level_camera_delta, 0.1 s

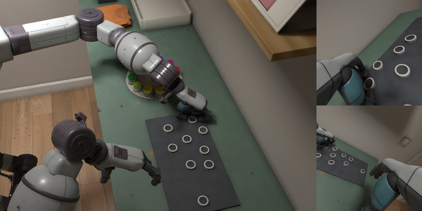R -80 861 495, 0 100 0, 100 0 6, 119, tips 21 -14 152, 30 130 154, 6 130 155. L 147 1077 890, 2 100 0, -99 2 11, 26, tips 24 -25 133, 25 -91 135, 9 -54 93. Base. Camera 1088, 0 74 67, 100 0 0

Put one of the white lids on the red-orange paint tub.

R500500500t500500500i500500500 L500502500500500500501t500500500i500500500m500500500 B500500500
